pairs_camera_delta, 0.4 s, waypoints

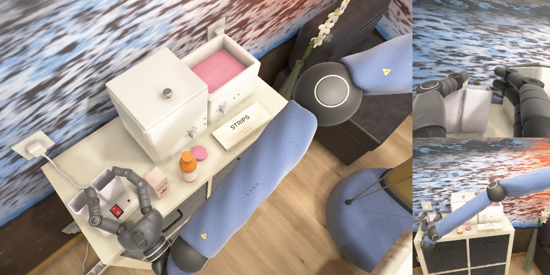R -236 111 652, -62 -79 1, 77 -60 22, 53, tips 0 -39 177, 15 37 178, -15 37 178. Camera 802, 2 -45 -89

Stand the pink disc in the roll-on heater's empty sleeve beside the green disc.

position x=+62 y=-10 z=-14 rotation rx=+0.2 ry=+10.3 rz=-23.0 grip=+65 thumb thumb_x=+0 thumb_y=-33 thumb_z=+0 index index_x=+0 index_y=+33 index_z=+0 middle middle_x=+0 middle_y=+32 middle_z=+0
